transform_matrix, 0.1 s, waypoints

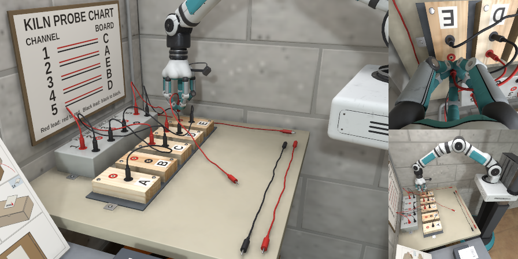R 699 -84 84, -6 12 -99, 72 70 4, 6, tips 0 -12 145, 10 -4 144, 5 9 144, -7 9 145, -12 -4 142. Base. Camera 34 858 468, 50 -78 -38, -84 -54 0
matrix: -0.696 0.716 -0.057 0.699 0.707 0.697 0.119 -0.084 0.124 0.043 -0.991 0.084; gripper: 0.006; thumb: 0.000 -0.012 0.145; index: 0.010 -0.004 0.144; middle: 0.005 0.009 0.144; ring: -0.007 0.009 0.145; little: -0.012 -0.004 0.142
base: 0.000 0.000 0.000

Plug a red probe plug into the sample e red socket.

matrix: -0.701 0.711 -0.060 0.699 0.703 0.703 0.112 -0.084 0.122 0.036 -0.992 0.083; gripper: 0.000; thumb: 0.000 0.005 0.134; index: -0.012 0.004 0.127; middle: -0.007 -0.010 0.128; ring: 0.007 -0.011 0.127; little: 0.006 0.002 0.129
